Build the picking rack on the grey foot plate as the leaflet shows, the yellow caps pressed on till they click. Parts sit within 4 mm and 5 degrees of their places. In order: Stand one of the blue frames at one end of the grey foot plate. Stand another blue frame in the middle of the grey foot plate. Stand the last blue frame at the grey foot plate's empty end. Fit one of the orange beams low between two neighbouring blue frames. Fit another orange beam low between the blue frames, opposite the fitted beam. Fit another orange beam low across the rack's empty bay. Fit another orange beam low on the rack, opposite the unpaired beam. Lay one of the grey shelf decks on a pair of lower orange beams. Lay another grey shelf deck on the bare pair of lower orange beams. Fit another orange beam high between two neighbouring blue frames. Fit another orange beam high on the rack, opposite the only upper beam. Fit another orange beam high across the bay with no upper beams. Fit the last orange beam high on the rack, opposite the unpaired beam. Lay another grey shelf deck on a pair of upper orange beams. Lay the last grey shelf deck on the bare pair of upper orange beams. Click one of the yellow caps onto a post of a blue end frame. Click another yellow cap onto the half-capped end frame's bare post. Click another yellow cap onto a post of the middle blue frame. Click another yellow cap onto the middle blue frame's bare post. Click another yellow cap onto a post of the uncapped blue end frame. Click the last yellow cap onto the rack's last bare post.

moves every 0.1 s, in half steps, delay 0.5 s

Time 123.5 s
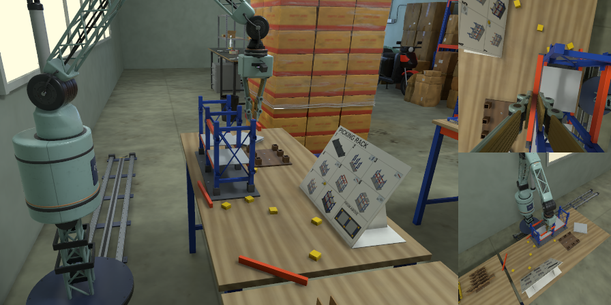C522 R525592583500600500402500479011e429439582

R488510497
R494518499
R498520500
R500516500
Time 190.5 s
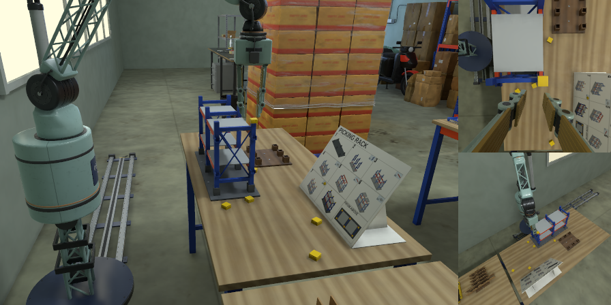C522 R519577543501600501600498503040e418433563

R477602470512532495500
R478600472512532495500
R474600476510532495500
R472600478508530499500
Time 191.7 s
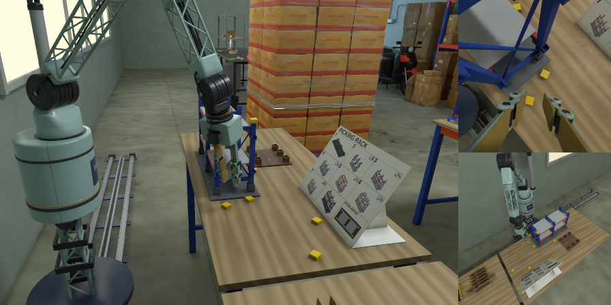C522 R502636526516597516578498438040e434451535

hold
hold
hold
R500510500500502500500
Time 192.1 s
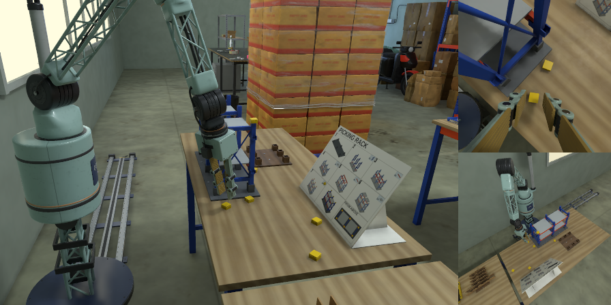C522 R499646524516597516571500430040e438457531

R500520500
R500532500
R502534500
R502530500
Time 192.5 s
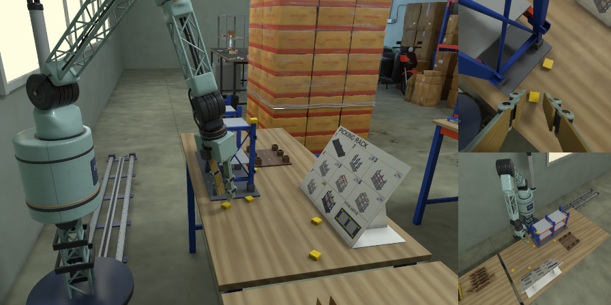C522 R498647524516597516571500430040e439458531

R500526500
R498518500
R500512500
hold
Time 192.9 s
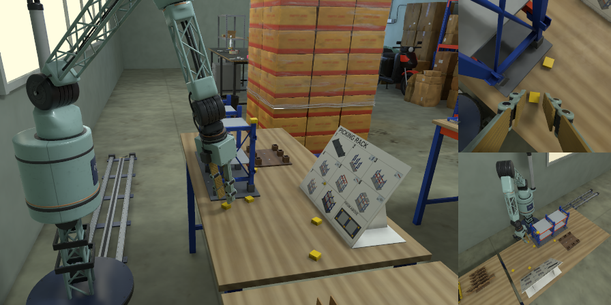C522 R498651524516597516570500429040e441461530

hold
hold
R500500498500500500475
hold
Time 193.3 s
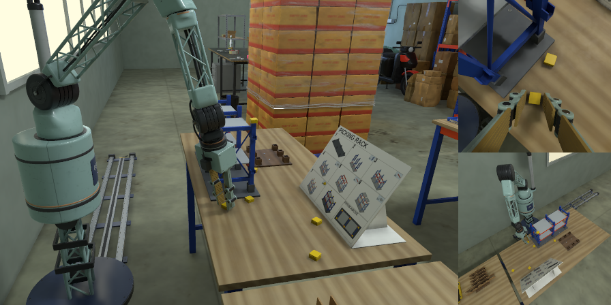C522 R498657524516597516571500429040e444465529

hold
hold
hold
hold
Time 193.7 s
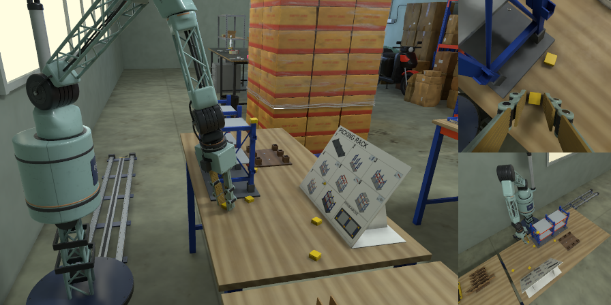C522 R498657524516597516570500429040e444465529

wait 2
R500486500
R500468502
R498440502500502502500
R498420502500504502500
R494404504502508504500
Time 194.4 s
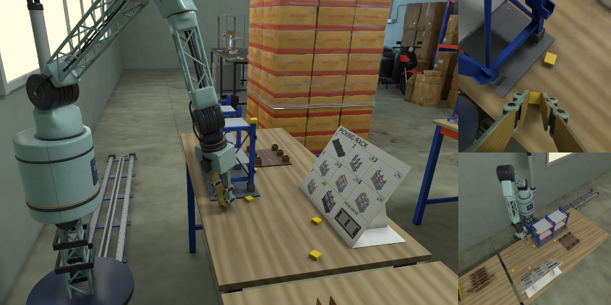C522 R498657524516597516570500429026e444465528

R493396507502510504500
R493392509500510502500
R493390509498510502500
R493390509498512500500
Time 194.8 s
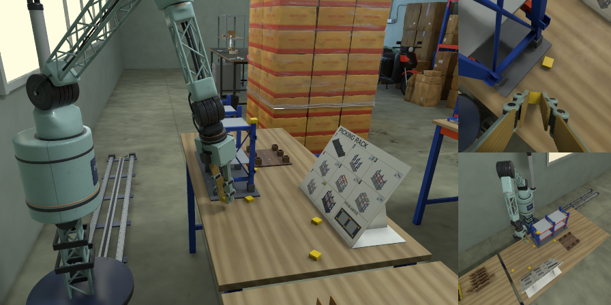C522 R499648524517597515570499428027e441460530

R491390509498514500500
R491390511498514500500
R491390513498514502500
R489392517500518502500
